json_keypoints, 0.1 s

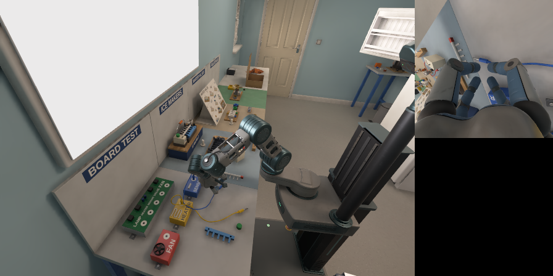R 500 36 74, -29 -44 -85, 92 12 -37, 28, tips 0 -24 157, 24 0 157, 0 23 157, -24 0 157. Base. Camera 482 713 824, 8 -82 -57, -99 -11 2
{"arm": {"points": [534.6, 88.8, 176.3, 477.9, 32.8, 83.4, 522.1, 38.5, 65.4], "thumb": [0.0, -23.6, 157.4], "index": [23.7, 0.0, 157.3], "middle": [0.0, 23.4, 157.4], "ring": [-23.8, 0.0, 157.3]}, "base": [0.0, 0.0, 0.000]}

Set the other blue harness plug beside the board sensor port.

{"arm": {"points": [533.3, 87.6, 171.4, 475.6, 29.7, 80.3, 519.5, 35.0, 61.7], "thumb": [0.0, -23.9, 157.6], "index": [24.1, 0.0, 157.8], "ring": [-23.7, 0.0, 157.1]}, "base": [0.1, 0.0, 0.000]}
